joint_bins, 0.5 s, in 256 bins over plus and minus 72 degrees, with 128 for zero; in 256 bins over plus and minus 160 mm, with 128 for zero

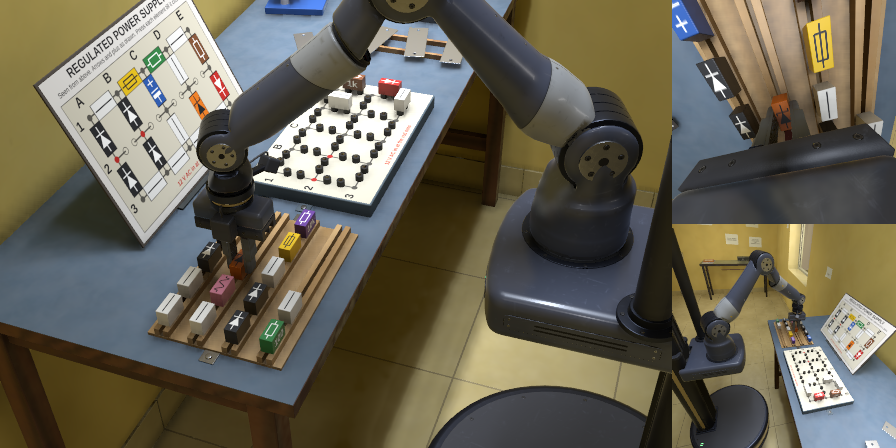R joints -22 51 76 0 53 113, 537 190 18, 0 -1 -100, -100 1 0, 19. Torso joints 520. Base. Camera 6 1090 909, 30 -72 -62, -94 -35 -4

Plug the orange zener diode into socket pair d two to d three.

128 123 127 128 134 128 22 128 128 128 128
